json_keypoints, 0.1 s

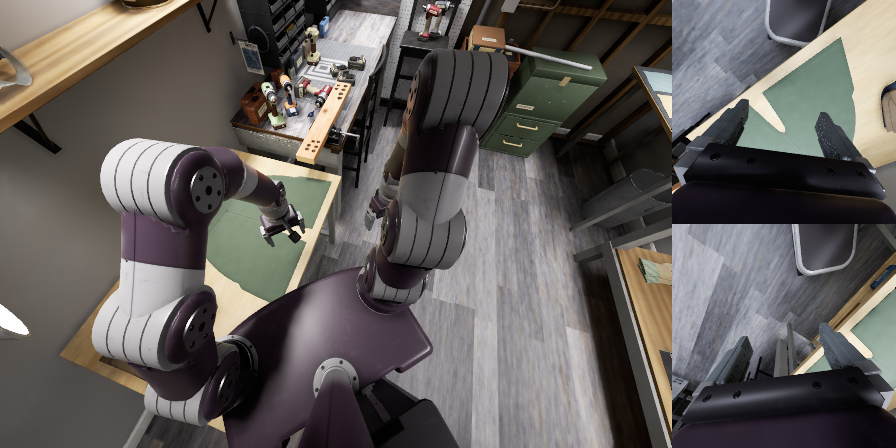R 254 -327 1072, 0 0 -100, 0 100 0, 94. L 349 -31 1054, 0 0 -100, 0 100 0, 94. Base. Head -27 61. Camera 0 -30 1703, 43 -22 -88, -45 -89 0
{"right": {"points": [254.5, -326.8, 1192.5, 254.3, -383.6, 1072.4, 254.3, -269.6, 1072.6]}, "left": {"points": [349.7, -30.9, 1174.4, 349.4, 26.4, 1054.5, 349.4, -87.6, 1054.2]}, "base": [0.0, 0.0, 0.000], "head": [-0.469, 1.071]}

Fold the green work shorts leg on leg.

{"right": {"points": [254.1, -326.9, 1192.5, 254.0, -383.8, 1072.4, 254.0, -269.8, 1072.5]}, "left": {"points": [349.2, -30.9, 1174.5, 349.1, 26.2, 1054.5, 349.1, -87.8, 1054.4]}, "base": [6.2, 16.3, -0.072]}
